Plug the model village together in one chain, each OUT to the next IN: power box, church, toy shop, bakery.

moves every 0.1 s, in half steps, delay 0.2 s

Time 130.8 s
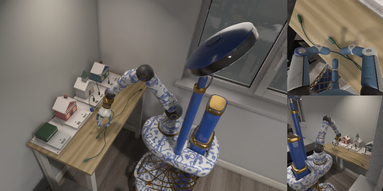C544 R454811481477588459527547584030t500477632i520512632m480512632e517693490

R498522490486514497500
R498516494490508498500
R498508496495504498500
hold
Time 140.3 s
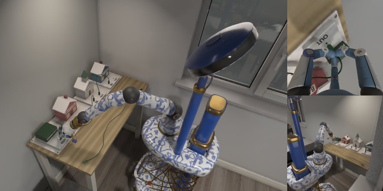C544 R393806456434575496425434495001t500493630i508503633m491503633e501713466

R494512507
R492512508
R495508504
R497506503
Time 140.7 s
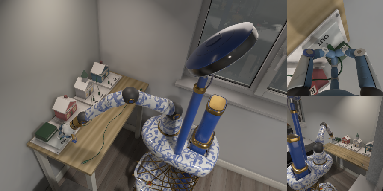C544 R392808457434575496425433495001t500493630i508503633m491503633e500715466

R497506503
R496508502
R498508501
R500506500
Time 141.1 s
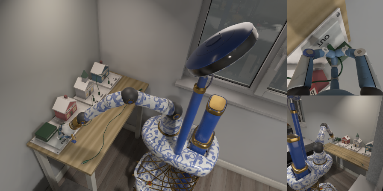C544 R391810458433575496426433495001t500493630i508503633m491503633e499716467

hold
R503504501500500500500i484492488m515493488
R503504501
hold
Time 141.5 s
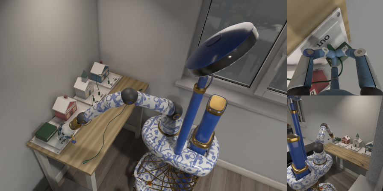C544 R391810458433574496426433495001t500493630i508503633m491503633e499716467

R500506500t500508494i482491485m518492486
R500512500t500511492i479489481m521490482
R502518499i479489480m521490481
R502522499t500511491i478489480
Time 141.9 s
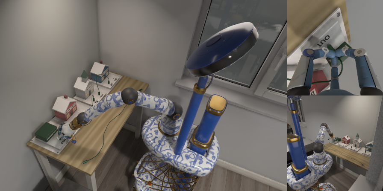C544 R391811458433574496426433495001t500493630i508503633m491503633e499717467

R503526501
R503526501
R502526499m522489480
R502522499t500510492
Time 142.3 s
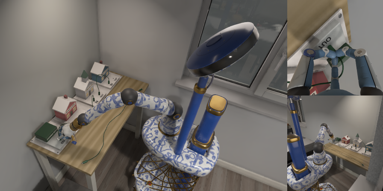C544 R391812458432574496427432495001t500494630i508504633m491504633e498718466

R502520499
R502512499
R502504499
Rt500510492m522488480
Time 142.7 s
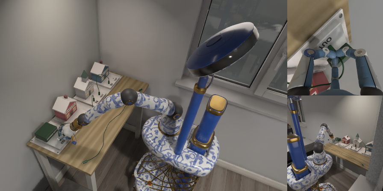C544 R391812458433574496426432495000t500494630i508504633m491504633e498718466

R502504499
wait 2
R502502499t500508493i481489482m519490482
R504500498t500499498i492496491m508496491
R504498498t500487503i506504498m494504498
R508496499t500484504i512508499m489508499
